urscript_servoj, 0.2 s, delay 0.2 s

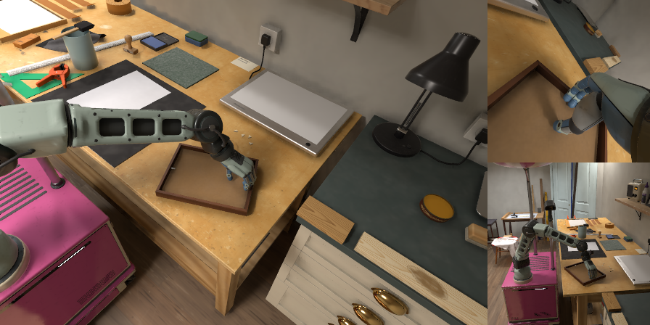R joints -32 31 32 83 -50 46 58, 745 514 922, 1 1 -100, 90 44 1, 33, tips 12 12 105, 17 60 105, 4 55 104, -10 60 103, -23 62 92. Camera 1025 67 1586, -35 57 -75, 79 61 9
servoj([-0.5548, 0.5343, 0.5645, 1.4450, -0.8668, 0.7961, 1.0093])
rq_move(151)
set_thumb([0.012, 0.012, 0.105])
set_index([0.017, 0.060, 0.105])
set_middle([0.004, 0.055, 0.104])
set_ring([-0.010, 0.060, 0.103])
set_little([-0.023, 0.062, 0.092])

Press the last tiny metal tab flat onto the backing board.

servoj([-0.5484, 0.5535, 0.5597, 1.4279, -0.8676, 0.7891, 0.9933])
rq_move(154)
set_thumb([0.013, 0.020, 0.104])
set_middle([0.004, 0.067, 0.107])
